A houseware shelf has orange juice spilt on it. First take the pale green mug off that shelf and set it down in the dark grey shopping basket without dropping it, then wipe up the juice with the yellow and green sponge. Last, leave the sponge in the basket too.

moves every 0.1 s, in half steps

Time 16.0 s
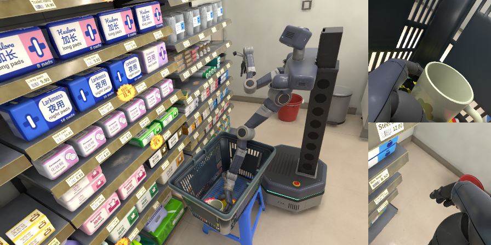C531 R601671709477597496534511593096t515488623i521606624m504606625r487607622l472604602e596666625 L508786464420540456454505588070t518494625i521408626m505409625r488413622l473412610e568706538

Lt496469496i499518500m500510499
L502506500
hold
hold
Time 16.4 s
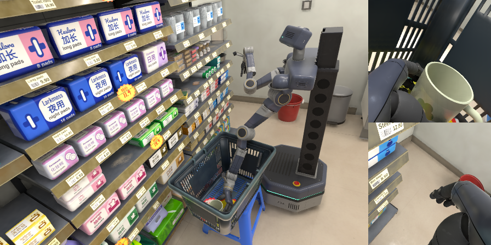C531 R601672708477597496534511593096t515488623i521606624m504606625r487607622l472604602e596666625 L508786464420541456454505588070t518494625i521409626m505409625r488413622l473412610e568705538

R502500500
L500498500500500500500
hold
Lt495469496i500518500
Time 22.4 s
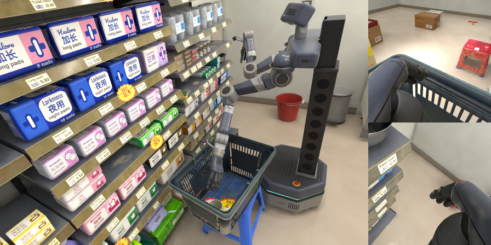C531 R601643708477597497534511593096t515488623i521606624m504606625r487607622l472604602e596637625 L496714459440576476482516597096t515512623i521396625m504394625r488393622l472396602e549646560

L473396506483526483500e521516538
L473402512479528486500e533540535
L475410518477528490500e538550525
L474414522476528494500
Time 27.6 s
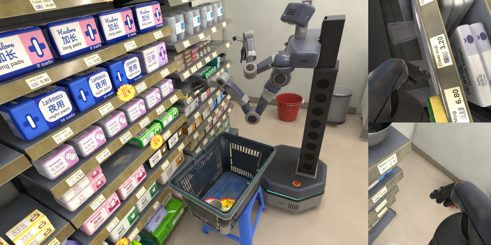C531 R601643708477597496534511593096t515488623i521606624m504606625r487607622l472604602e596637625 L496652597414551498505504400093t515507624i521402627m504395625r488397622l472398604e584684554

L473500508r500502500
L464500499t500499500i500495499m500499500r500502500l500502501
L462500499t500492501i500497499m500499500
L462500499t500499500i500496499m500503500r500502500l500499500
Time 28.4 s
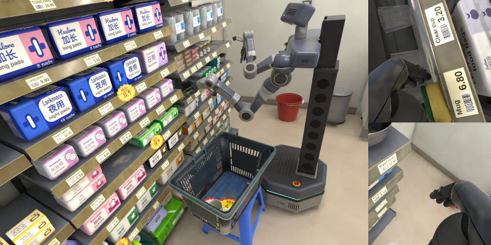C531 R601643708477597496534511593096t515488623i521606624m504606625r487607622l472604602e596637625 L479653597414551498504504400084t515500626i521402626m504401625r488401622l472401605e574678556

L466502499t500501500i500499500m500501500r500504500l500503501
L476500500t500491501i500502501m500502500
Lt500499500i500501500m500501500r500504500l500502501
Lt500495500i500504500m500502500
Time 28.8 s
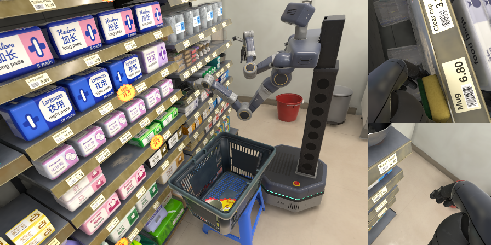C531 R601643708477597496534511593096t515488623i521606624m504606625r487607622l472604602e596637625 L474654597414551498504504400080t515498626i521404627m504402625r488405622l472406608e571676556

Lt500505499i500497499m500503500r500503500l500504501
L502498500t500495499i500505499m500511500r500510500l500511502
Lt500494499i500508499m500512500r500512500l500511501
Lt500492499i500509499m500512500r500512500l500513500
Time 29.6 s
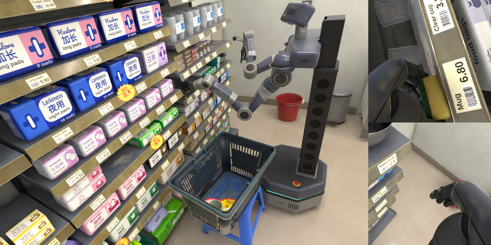C531 R601643708477597496534511593096t515488623i521606624m504606625r487607622l472604602e596637625 L474653597414551498504504400050t515488625i521422626m504424626r488428622l472427609e571676556

Li500505500m500507499
Li500507500m500502499
Lt500494500i500504499m500503499r500503500l500502500
Lt500484499i500507498m500505498
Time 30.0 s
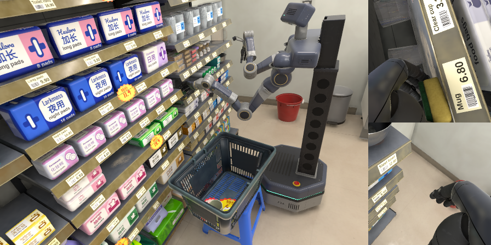C531 R601643708477597496534511593096t515488623i521606624m504606625r487607622l472604602e596637625 L474653597414551498504504400053t515493625i521426626m504425626r488431622l472429609e571676556

Lt501476498i500510498m500507498
Lt501475497i500512498m500509498r500502500l500502500
Lt501478496i500513497m500510498r500503500l500504500
Lt501481496i500514497m500511498r500505500l500506500
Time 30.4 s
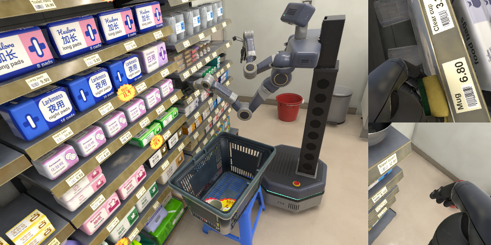C531 R601643708477597496534511593096t515488623i521606624m504606625r487607622l472604602e596637625 L474654597414551498504504400032t516478624i521431625m504431625r488434622l472432609e571676556

Lt501482496i500513497m500510498r500505500l500506500
Li499512497m500509498r500505500
Lt500486497i499511498l500503500
L504496500498502500500t500491499i500508499m500506499r500503500l500502500
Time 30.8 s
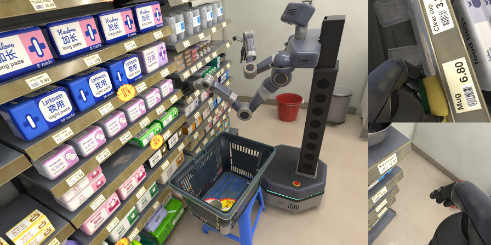C531 R601643708477597496534511593096t515488623i521606624m504606625r487607622l472604602e596637625 L474654597414551498504503400027t516476623i521435625m504434625r488439622l472438609e571676556

L511488511498504500500t499495499i500506499l500502500
L522480526500508500500t499496499i500506499m500505499r500502500l500502500
L541486545500518500500t499496499i500505499m500505499r500502500l500502500
L553494560500528500500t500495500
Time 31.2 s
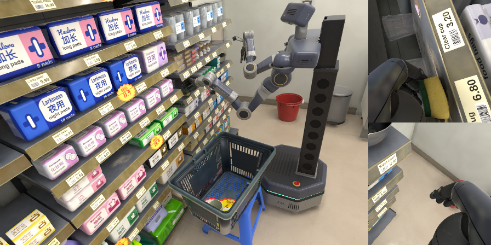C531 R601643708477597496534511593096t515488623i521606624m504606625r487607622l472604602e596637625 L480651605414551507493503400033t515482624i521434626m504434626r488442622l472440609e571676557

L559498569500534500500t500495500i500505499
L555500571500536500500i500504499
L547500568500536500500t500493500m500504499
L537498565500536500500t500493499e490486519
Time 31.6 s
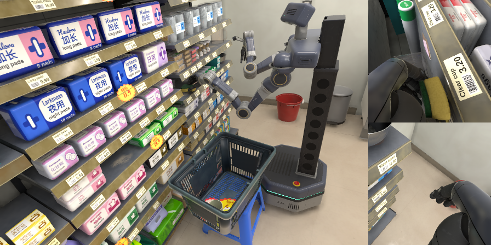C531 R601643708477597496534511593096t515488623i521606624m504606625r487607622l472604602e596637625 L491651622419551530467502406037t515486625i521433626m503434626r488442622l472440609e571675558

L527496562500536500500t500493500
L522496558500534500500
L518500548500530500500t500493500
L517504539500522500500
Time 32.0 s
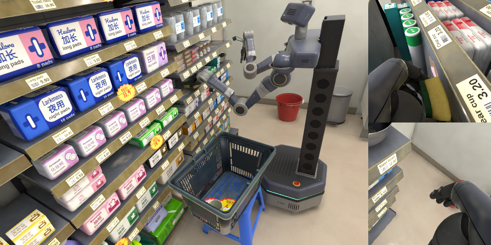C531 R601643708477597496534511593096t515488623i521606624m504606625r487607622l472604602e596637625 L495651634429551548445502416039t516487625i521433626m503434626r488442622l472440609e568671562

L516512531500514500500
L514518525502508500500
L509514515
hold
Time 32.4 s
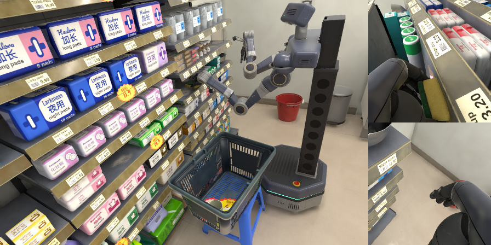C531 R601643708477597496534511593096t515488623i521606624m504606625r487607622l472604602e596637625 L498654639431551552441503419039t515487625i521433626m503434626r488442622l472440609e568671563

Li500504500
hold
L504500502
L516500523
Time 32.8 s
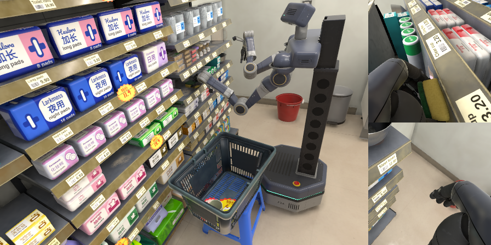C531 R601643708477597496534511593096t515488623i521606624m504606625r487607622l472604602e596637625 L498654640431551552441503419039t515488625i521433626m503434626r488442622l472440609e568671563

L530500549
L537500559
L539500559
L540500557
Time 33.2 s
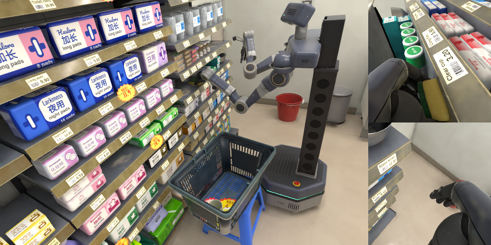C531 R601643708477597496534511593096t515488623i521606624m504606625r487607622l472604602e596637625 L506654653431551552441503419039t515488625i521433626m503434626r488442622l472440609e571671568

L534500553
L515500537500500500500
L495500516
L479500484
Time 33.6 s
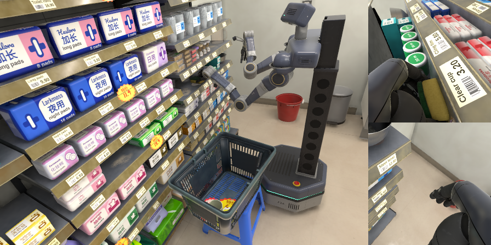C531 R601643708477597496534511593096t515488623i521606624m504606625r487607622l472604602e596637625 L508654659431551552441503419039t515487625i521433626m503434626r488442622l472440609e571669571

L469500457
L466500445
L466500445
L466500445
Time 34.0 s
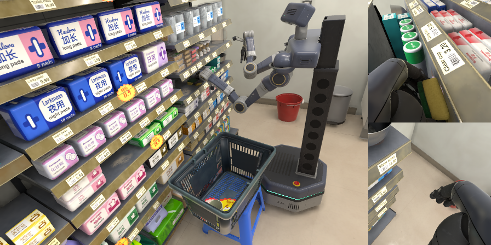C531 R601643708477597496534511593096t515488623i521606624m504606625r487607622l472604602e596637625 L501654649431551552441503419039t515487625i521432627m503434626r488442622l472440609e569670567

L472500452
L495500488
L518500527
L530500549
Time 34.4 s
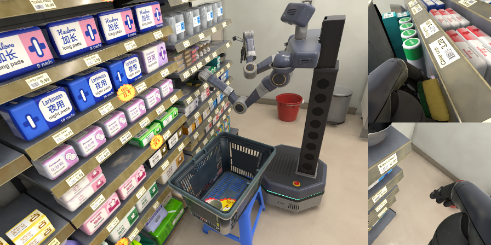C531 R601643708477597496534511593096t515488623i521606624m504606625r487607622l472604602e596637625 L501654649431551552441503419039t515488625i521433627m503434626r488442622l472440609e568670566

L534500553
L534500551
L535500545
L534500521
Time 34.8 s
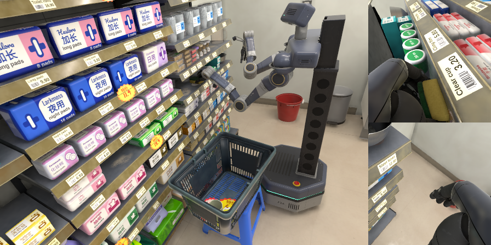C531 R601643708477597496534511593096t515488623i521606624m504606625r487607622l472604602e596637625 L508654659431551551441503419039t515488625i521433626m503434626r488442622l472440609e571669570

L531500490500500500500
L507500462e509514491
L480500446
L465500439
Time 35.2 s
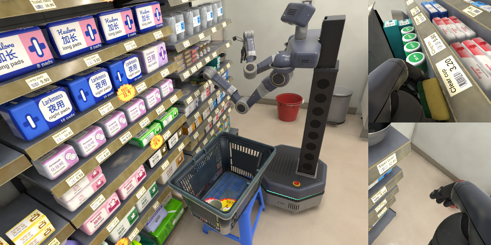C531 R601643708477597496534511593096t515488623i521606624m504606625r487607622l472604602e596637625 L507654651431551551441503419039t515487625i521432627m503434626r488442622l472440609e572672568

L461500439
L463500439
L467500441
L479500462
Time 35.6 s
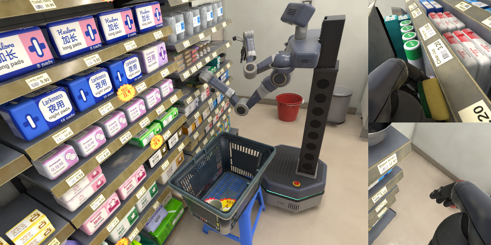C531 R601643708477597496534511593096t515488623i521606624m504606625r487607622l472604602e596637625 L500654639431551552441503419039t515487625i521432627m503434626r488442622l472440609e570672563

L491500485
hold
hold
L507484491
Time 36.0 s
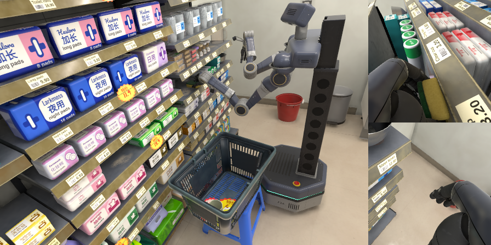C531 R601643708477597496534511593096t515488623i521606624m504606625r487607622l472604602e596637625 L500654638432552551441503419039t515487625i521432627m503434626r488442622l472440609e569672563

L520472481500498500500
L537476469500496500500
L554488456500492500500
L565498441502490498500
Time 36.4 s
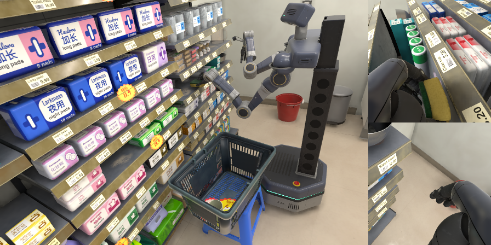C531 R601643708477597496534511593096t515488623i521606624m504606625r487607622l472604602e596637625 L509650630429552549445503417039t516488625i522432627m503434626r488442622l472440609e572676561

L568506427500486496500
L555520416500482494500
L537532411501480490500
L521540407501476488500
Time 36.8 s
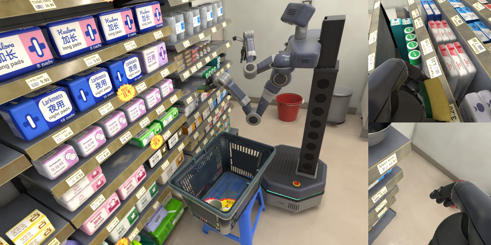C531 R601643708477597496534511593096t515488623i521606624m504606625r487607622l472604602e596637625 L520656612426555539457507410039t516488625i522432627m503434626r488442622l472440609e585685552

L511544407501476488500
L505546406501476488500
L505548408501474488500
L505548408501474488500
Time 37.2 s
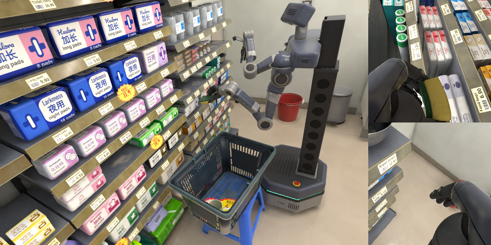C531 R601643708477597496534511593096t515488623i521606624m504606625r487607622l472604602e596637625 L522666591425561526476511404039t516488625i522432627m503434626r488442622l472440609e598691545

L503548408501476490500
L503546408501476490500
L505546408501474488500
L505548410501474488500
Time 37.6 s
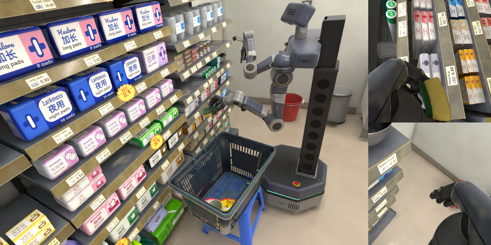C531 R601643708477597496534511593096t515488623i521606624m504606625r487607622l472604602e596637625 L523677570427567512496514401039t516488625i522432627m503434626r488442622l472440609e612693540

L503550410501476488500
L503550410501476488500
L503552410499476488500
L505556414499478488500
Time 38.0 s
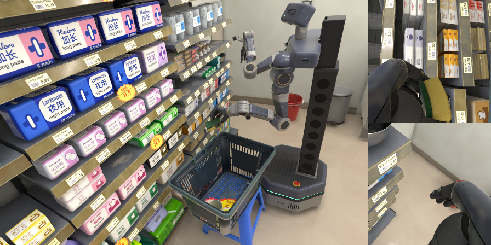C531 R601643708477597496534511593096t515488623i521606624m504606625r487607622l472604602e596637625 L524689549432574500515514402039t516488625i522432627m503434626r488442622l472440609e620693540

L505560416499480488500
L504564420497480488500
L504568424497482488500
L504572428495484490500
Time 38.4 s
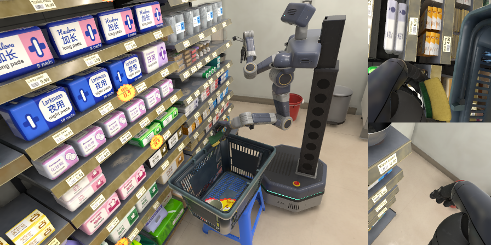C531 R601643708477597496534511593096t515488623i521606624m504606625r487607622l472604602e596637625 L525704531440580490530511405039t516488625i522432627m503434626r488442622l472440609e623693541

L503578434495486490500
L503584442493488487500
L502588450493492487500
L503592460491496489500
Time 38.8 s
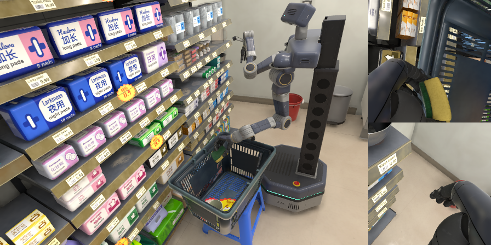C531 R601643708477597496534511593096t515488623i521606624m504606625r487607622l472604602e596637625 L526724519449584482538503407039t516488625i522432627m503434626r488442622l472440609e622693541

L503598468491500489500
L502600476491500489500
L500600480489500489500
L497596482489500491500
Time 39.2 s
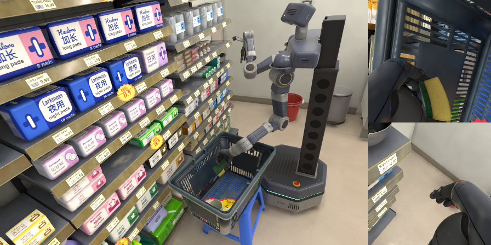C531 R601643708477597496534511593096t515488623i521606624m504606625r487607622l472604602e596637625 L526747513456587476537493407039t516488625i522432627m503434626r488442622l472440609e618693541

L495592482490498495500
L495586484492496497500
L493584485492496497500
L491582487492496497500
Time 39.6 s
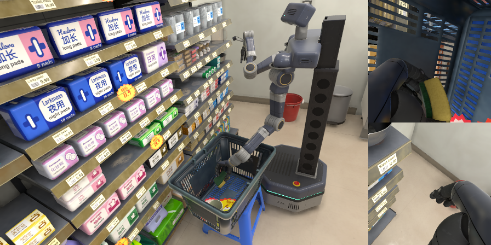C531 R601643708477597496534511593096t515488623i521606624m504606625r487607622l472604602e596637625 L524767509459586470539487409039t516488625i522432627m503434626r488442622l472440609e612693541

L489580489494494500500
L487578489494494500500
L487574489494494502500
L491558493494496502500
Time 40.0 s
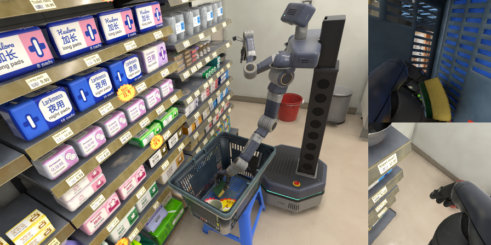C531 R601643708477597496534511593096t515488623i521606624m504606625r487607622l472604602e596637625 L521784506461585464543483412039t516488625i522432627m503434626r488442622l472440609e601692538

L494542498496496500500
L498520498
L500504500
hold
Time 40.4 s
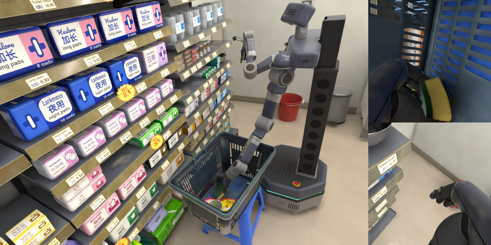C531 R601643708477597496534511593096t515488623i521606624m504606625r487607622l472604602e596637625 L521788506462584463544481412039t516488625i522432627m503434626r488442622l472440609e596691537

hold
hold
hold
hold
